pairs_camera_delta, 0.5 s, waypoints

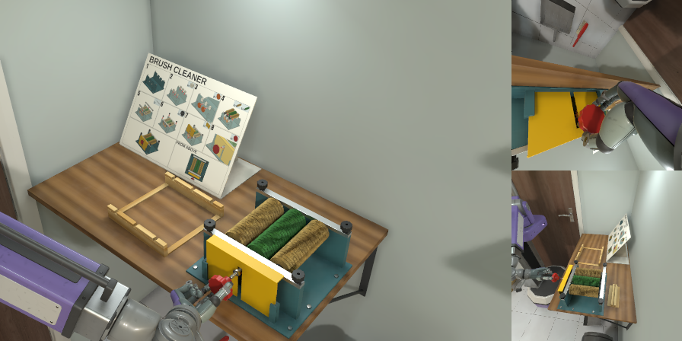R -78 246 1110, 61 -45 65, -58 30 76, 49, tips 16 15 122, 24 79 123, 6 79 123, -8 28 65, -17 31 57. Base. Camera 955, 5 -81 -59

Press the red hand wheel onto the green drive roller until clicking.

position x=+0 y=+0 z=+3 rotation rx=-0.2 ry=-0.4 rz=+0.3 grip=-15 thumb thumb_x=+1 thumb_y=+21 thumb_z=-4 index index_x=-1 index_y=-13 index_z=-1 middle middle_x=+0 middle_y=-11 middle_z=-2 ring ring_x=+0 ring_y=+0 ring_z=+0 little little_x=+0 little_y=+0 little_z=+1 | base forward=+0 left=+0 turn_left=+0.0
